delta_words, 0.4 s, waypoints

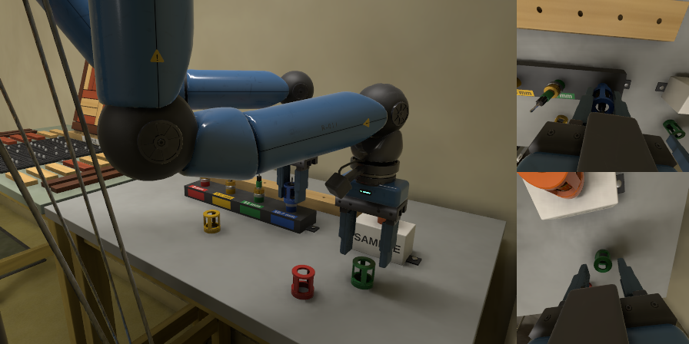R 172 293 516, 0 100 0, 79 0 -61, 54. L 74 283 746, 0 100 0, 73 0 -69, 35. Base. Camera 1203, 0 30 95, 100 0 0

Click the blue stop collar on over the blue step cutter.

R right 0 L down 3 away 1 cw 33 close 35 B500500500
